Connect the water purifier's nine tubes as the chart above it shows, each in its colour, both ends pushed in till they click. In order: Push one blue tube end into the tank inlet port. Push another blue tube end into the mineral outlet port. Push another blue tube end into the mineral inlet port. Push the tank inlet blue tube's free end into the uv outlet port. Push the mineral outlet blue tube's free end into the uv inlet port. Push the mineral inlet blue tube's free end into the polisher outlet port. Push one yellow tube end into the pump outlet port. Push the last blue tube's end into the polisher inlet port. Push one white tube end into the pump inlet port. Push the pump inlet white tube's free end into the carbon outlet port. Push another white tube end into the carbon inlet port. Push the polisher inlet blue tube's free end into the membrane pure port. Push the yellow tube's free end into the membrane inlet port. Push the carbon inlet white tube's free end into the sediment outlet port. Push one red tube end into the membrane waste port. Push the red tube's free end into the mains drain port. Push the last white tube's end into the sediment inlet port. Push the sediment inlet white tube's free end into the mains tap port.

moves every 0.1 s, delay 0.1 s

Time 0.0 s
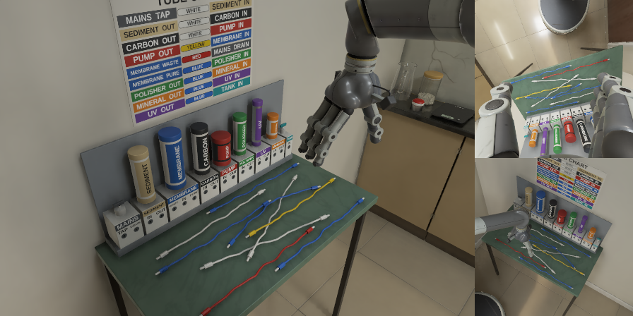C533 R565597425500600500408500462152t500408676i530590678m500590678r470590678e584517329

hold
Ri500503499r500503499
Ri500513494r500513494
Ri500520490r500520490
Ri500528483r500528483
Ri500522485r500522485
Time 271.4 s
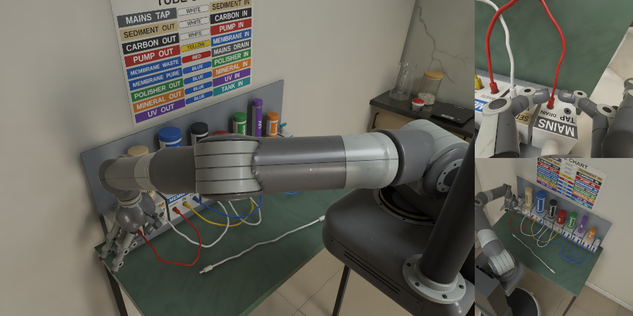C533 R434685437501598521437516424013t500481657i530624657m500517660r470621660e499574367

R539488486495477500500
R540496491494475499500r500505496e511454506
R538501494494473498500e508457520
R537503495494472498500r500503497
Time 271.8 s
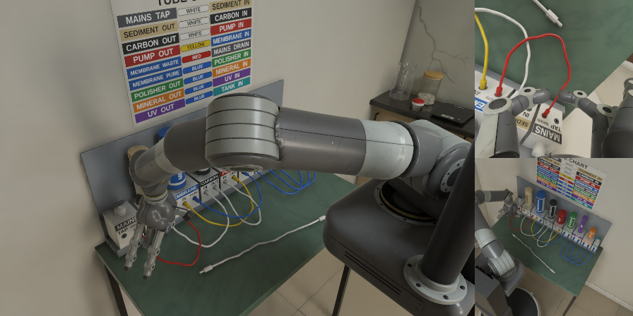C533 R450681432495599513467510406013t500481657i530624657m500517660r470624658e505556362

R538504495494472497500
R538504494494471497500
R538506495494471496500
R538507496495472496500
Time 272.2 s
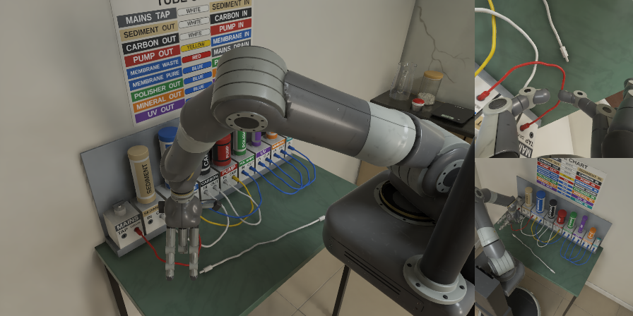C533 R467683429495600502511502401013t500481657i530624657m500517660r470625656e508543370

R535507496496474496500
R528506496497479496500
R520504497497484496500
R513503498498490497500
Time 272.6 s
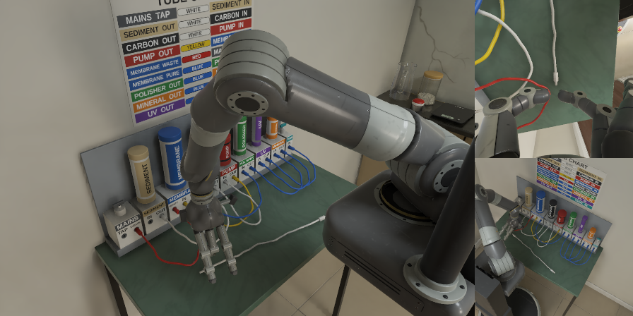C533 R482686427502600495548494413013t500481657i530624657m500517660r470625656e509539377

R508502499499495499500
R504501500500498499500
hold
R500500500500500500500
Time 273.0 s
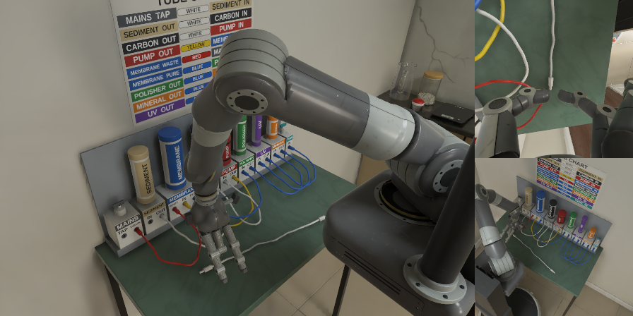C533 R484687427504600494553493415013t500481657i530624657m500517660r470625656e509539377

hold
hold
hold
hold
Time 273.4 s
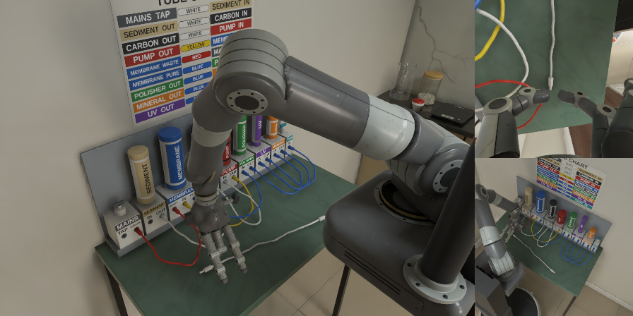C533 R484687426503600494552493415013t500481657i530624657m500517660r470625656e509539377

R500500501
hold
R500500501
hold
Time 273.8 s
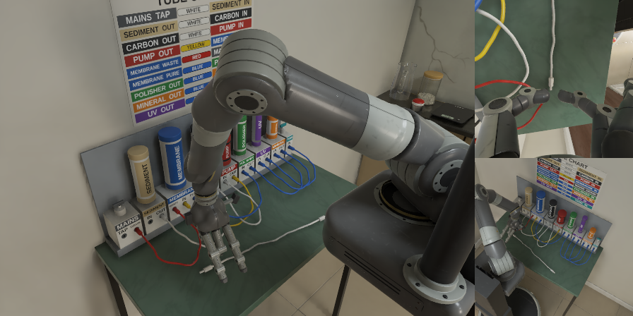C533 R484687427504600494552493415013t500481657i530624657m500517660r470625656e509539377

hold
R502508501501500500500
R504518503502500501500
R506525504502499501500
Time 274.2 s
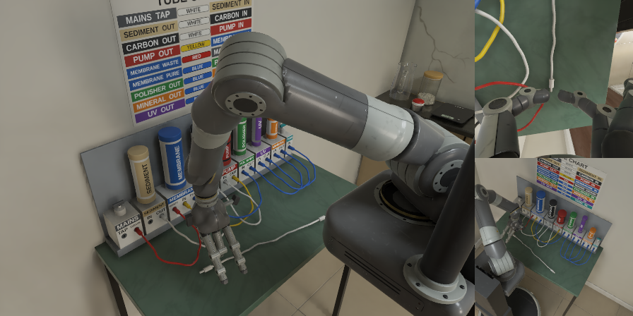C533 R485689427503600495553494415013t500481657i530624657m500517660r470625656e508540377

R507529504502499502500
R506530503e490521506
R505529502502500501500e491521505
R502522501e494515506
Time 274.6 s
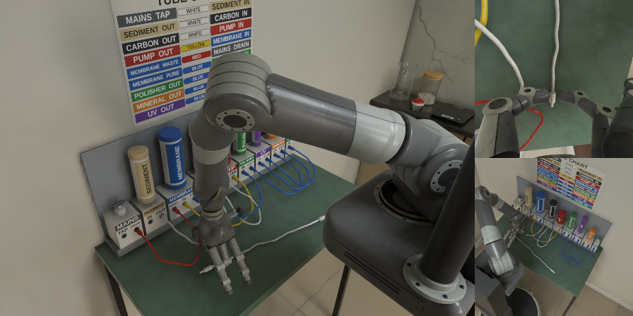C533 R487702429502600498553497415013t500481657i530624657m500517660r470625656e504548380

R501514501e496510505
R500508501e497507503
R500505499e498505501
R498502498t500502500i500499501m500497499r500498502
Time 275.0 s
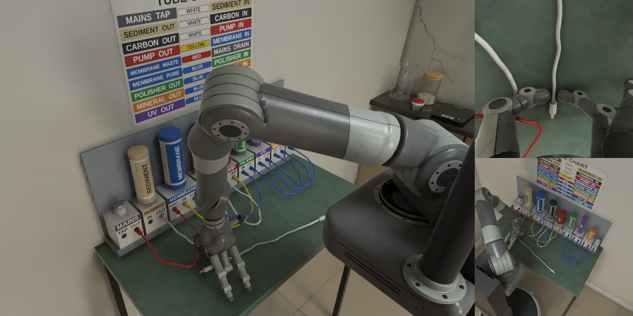C533 R487708429501600499553498415013t500481657i530624657m500517660r470625656e502554382

R497500498t500503500i500501500m500497500r500499501
R496500498t500504500m500495500
R497500498t500504501m500496501
R498500498t500504501m500495501
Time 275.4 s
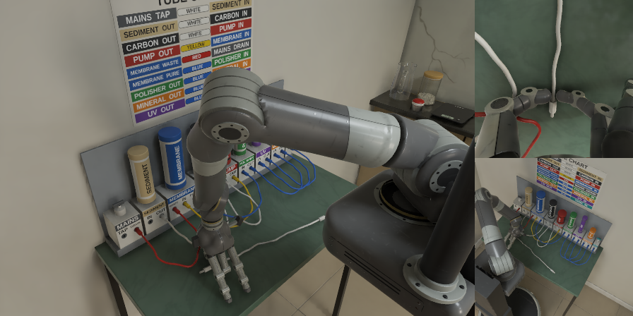C533 R486709428501600499553498415006t500484657i530625656m500513660r470624657e501554381

R498500499m500495500
Rt500504500m500495500
R499499500t500505499m500494499
R500496500t500503498i500498501m500493496
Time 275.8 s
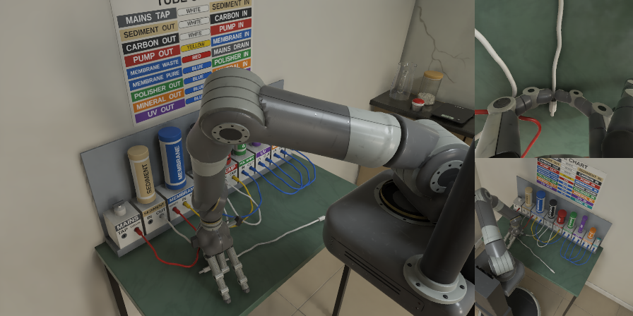C533 R486708428501600499553498415001t500486659i530625656m500511661r470624657e501554381

R500490500t500510493i500495504m500483489r500495504
R500479500t500516489i500493506m500475482r500493506
R501471500t500517489i500492506m500474481r500492506
R501471500t500515490i500492506m500476483r500492506
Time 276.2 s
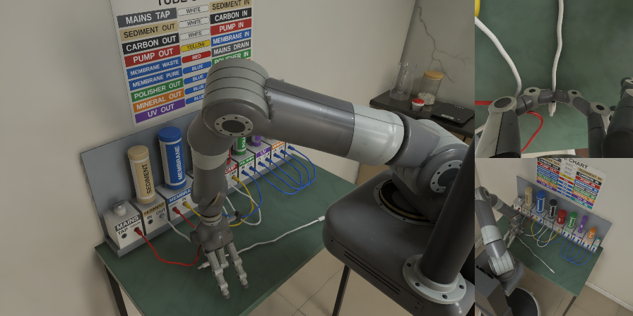C533 R485702428501600499553499415000t500489657i530620661m500507659r470619662e503550380

R500477500t500515490i500492506r500492506
R500488500i500492505r500492505
R500497500t500514491i500492505m500478485r500492505
Rt500512492i500492505m500480487r500492505
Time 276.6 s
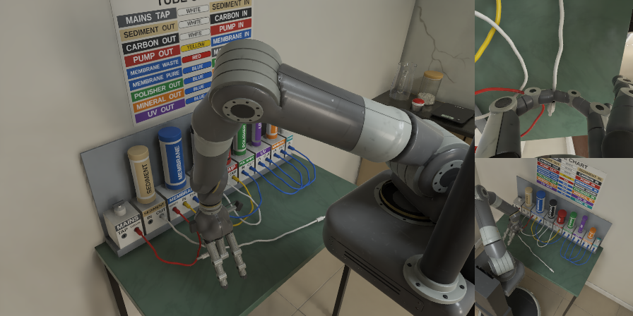C533 R486694428501600499553498415000t500489657i530610668m500507659r470609669e507543377

Rt500509495i500492505m500485491r500492505
Rt500507496i500492505m500488493r500492505
R500497490500499500500i500491504r500492504
R500494474500497500500r500495502
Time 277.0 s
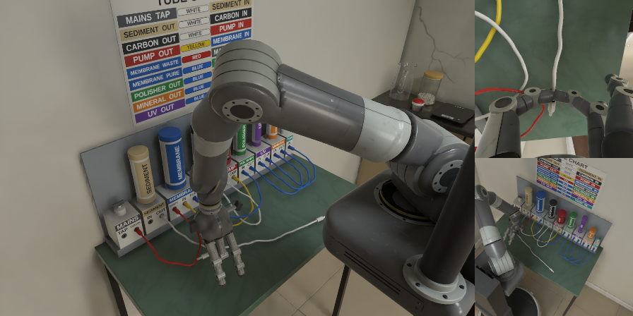C533 R486693428501600499553498415000t500489658i530600674m500507660r470600674e507543377

R499490457501496501500t500508495i500495502m500487492
R498487445501496501500r500498501
R494485440t500509494m500485491
R487483441500500500500e524490455
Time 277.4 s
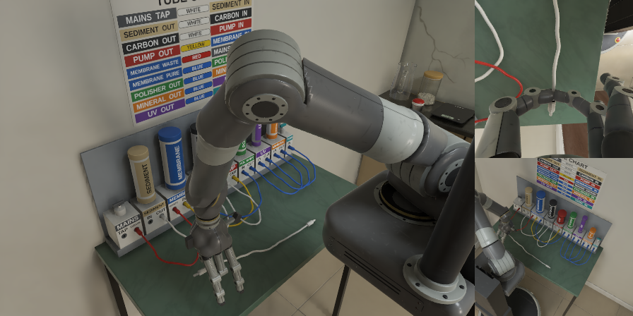C533 R485689407500600500558500419000t500489658i530594676m500507660r470596676e512537366

R478481444500504500500t500510494m500484490r500499500
R470480448500507500500t500511493i500501500m500482488
R466479452500509499500t500513492m500480486
R464479454500511499500t500514490m500477484
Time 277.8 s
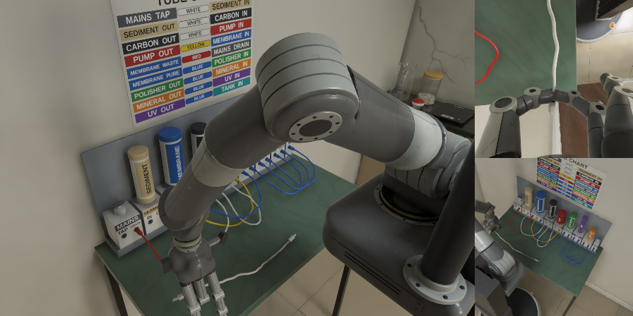C533 R474680383500600500552500414000t500489658i530595676m500507660r470594676e523534348

R463478469500516500500t500516489m500475482
R462478493500524500500
R467482523499529500500
R476488549499530500500
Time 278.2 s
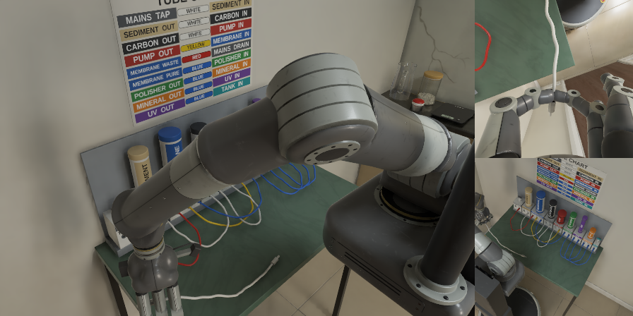C533 R456670376501600501519500402000t500489658i530595676m500507660r470594676e524538342

R482491561499530501500
R485493563500529501500
R487499562501528501500
R490507561502527501500
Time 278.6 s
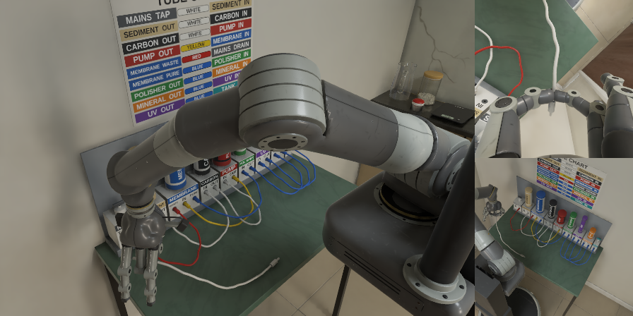C533 R450667400500600500480500402000t500489658i530595676m500507660r470594676e516540351

R494516561503524502500
R497523559504521502500
R498529557504520502500
R497533555504518501500
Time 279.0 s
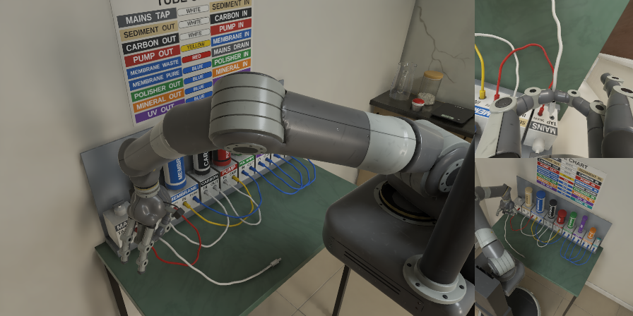C533 R447677430499600506442504418000t500489658i530595676m500507660r470594676e505553367

R495531544504513501500
R493526530503508501500
R493519517
R495513509501501501500
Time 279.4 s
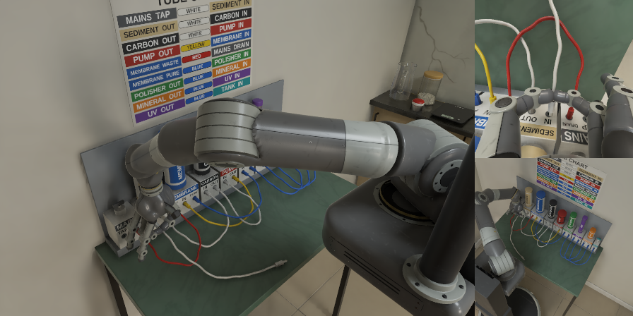C533 R444688445500600509431507428000t500489658i530595676m500507660r470594676e499565377

R497507504
hold
R499500500
hold
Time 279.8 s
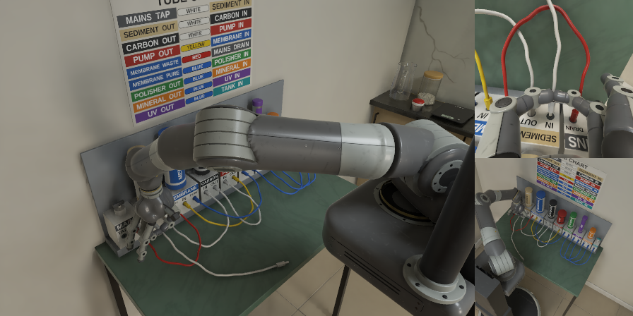C533 R444690446500600510431507428000t500489658i530595676m500507660r470594676e499567377

hold
hold
hold
R498501502
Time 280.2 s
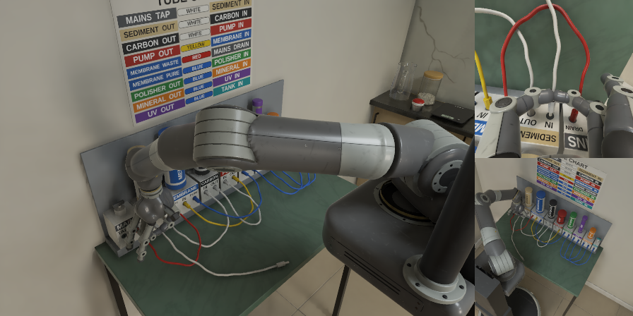C533 R443690446500600510431507428000t500489658i530595676m500507660r470594676e498567377

R496503504
R497503504
R498502503
R498502502
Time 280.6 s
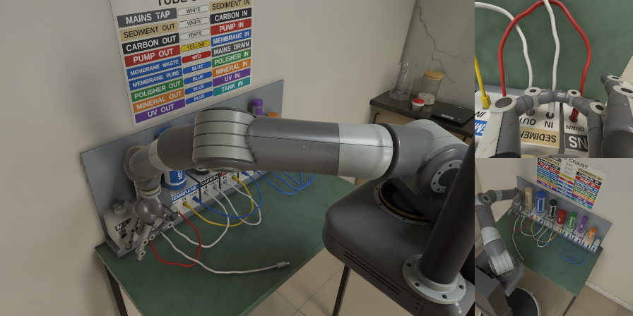C533 R442691447500600510431507428000t500489658i530595676m500507660r470594676e498569379

R498502502
R498501503
R498499504
R497497503
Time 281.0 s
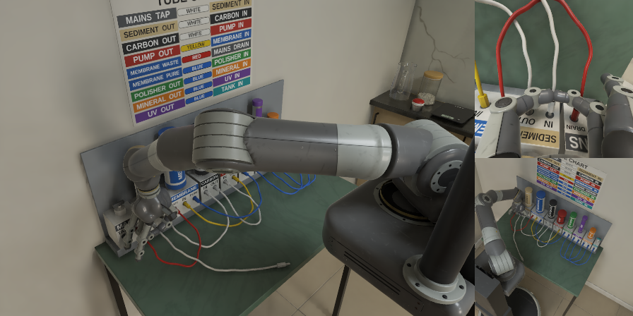C533 R441692448500600510431507428000t500489658i530595676m500507660r470594676e498570380

R497496503t500513492i500498501m500480487r500499501
Ri500498500r500499500
R498498502t500514491i500499500m500477485
Rt500516489m500475482r500501500
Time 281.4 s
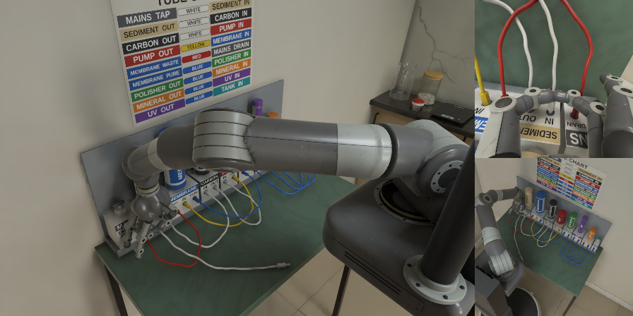C533 R441691449500600510431507428000t500489658i530593677m500507660r470593677e498570381

hold
Ri500501500
R497499503501500501500
R496498505502499502500
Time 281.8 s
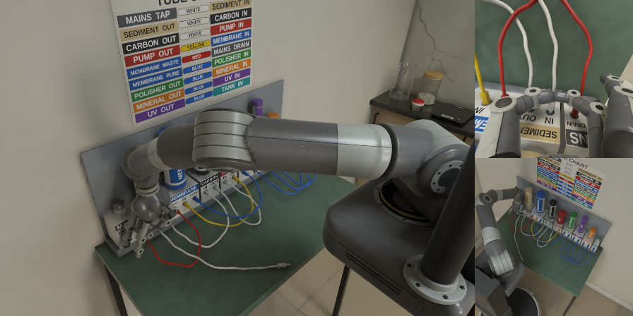C533 R440691449499599510431507428000t500489658i530594677m500507660r470595677e498570381

R494498507503499503500
R493498508503499503500
R492497509
R491497510
